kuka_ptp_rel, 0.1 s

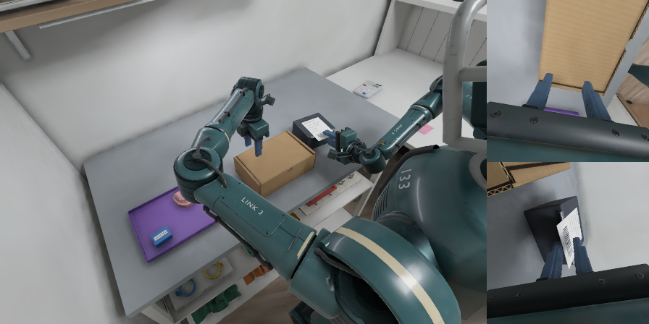R joints 76 46 -120 128 -14 -93 25, 471 -201 81, 94 -16 -30, 30 -4 95, 18. L joints 94 20 -94 75 95 -89 -35, 532 79 145, -1 0 -100, -100 0 1, 48. Torso joints 425. Base. Camera 43 389 717, 59 -32 -74, -55 -83 -7

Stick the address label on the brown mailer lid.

; hold
